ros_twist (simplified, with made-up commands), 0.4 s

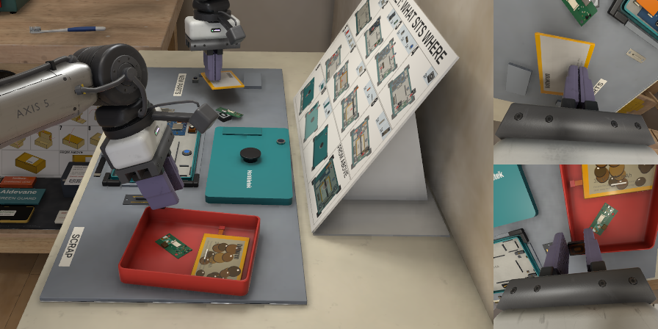R 641 -71 69, 35 2 -94, 7 -100 1, 25. L 617 338 64, 1 -11 -99, -90 -43 4, 1. Base. Camera 850 -690 518, -13 84 -53, 99 16 1

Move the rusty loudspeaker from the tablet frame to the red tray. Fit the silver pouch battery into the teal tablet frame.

right_twist: {linear: {x: 0.005, y: -0.161, z: -0.001}, angular: {x: 0.00, y: -0.01, z: -0.09}}
right_gripper: {position: 0.000}
left_twist: {linear: {x: -0.062, y: -0.218, z: -0.008}, angular: {x: 0.12, y: -0.02, z: -0.31}}
left_gripper: {position: 0.000}
cmd_vel: {linear: {x: 0.000, y: 0.000}, angular: {z: 0.000}}
